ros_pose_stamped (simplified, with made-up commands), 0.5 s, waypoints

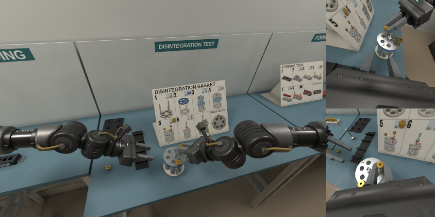R 504 -45 110, 51 58 -63, 75 -66 0, 18. L 467 94 108, 29 -79 -55, -94 -35 0, 40. Base. Camera 137 7 585, 80 7 -59, 9 -100 0
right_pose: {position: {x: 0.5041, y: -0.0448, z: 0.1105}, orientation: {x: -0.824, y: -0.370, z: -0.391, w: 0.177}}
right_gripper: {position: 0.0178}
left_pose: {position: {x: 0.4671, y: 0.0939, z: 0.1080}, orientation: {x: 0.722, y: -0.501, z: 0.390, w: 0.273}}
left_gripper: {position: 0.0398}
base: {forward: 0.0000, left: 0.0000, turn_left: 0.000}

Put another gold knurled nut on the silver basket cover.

right_pose: {position: {x: 0.5042, y: -0.0445, z: 0.1081}, orientation: {x: -0.831, y: -0.370, z: -0.379, w: 0.171}}
right_gripper: {position: 0.0000}
left_pose: {position: {x: 0.4671, y: 0.0946, z: 0.1079}, orientation: {x: 0.722, y: -0.501, z: 0.390, w: 0.274}}
